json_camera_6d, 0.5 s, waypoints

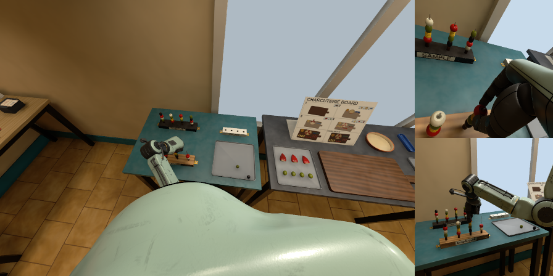R -199 74 900, -10 48 87, 67 -62 42, 9, tips 20 37 148, 21 75 150, 8 54 76, -14 51 68. Base. Camera 927, 0 -56 -83
{"arm": {"position": [-0.199, 0.074, 0.900], "rotation": [-0.738, -0.624, 0.257, 0.666, -0.615, 0.421], "gripper": 0.009, "thumb": [0.020, 0.037, 0.148], "index": [0.021, 0.075, 0.150], "middle": [0.008, 0.054, 0.076], "ring": [-0.014, 0.051, 0.068]}, "base": [0.000, 0.000, 0.000]}

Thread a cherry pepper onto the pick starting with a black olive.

{"arm": {"position": [-0.199, 0.074, 0.900], "rotation": [-0.738, -0.624, 0.256, 0.666, -0.615, 0.421], "gripper": 0.012, "thumb": [0.019, 0.035, 0.148], "index": [0.021, 0.078, 0.150], "middle": [0.008, 0.053, 0.076], "ring": [-0.014, 0.051, 0.067]}, "base": [0.000, 0.000, 0.001]}
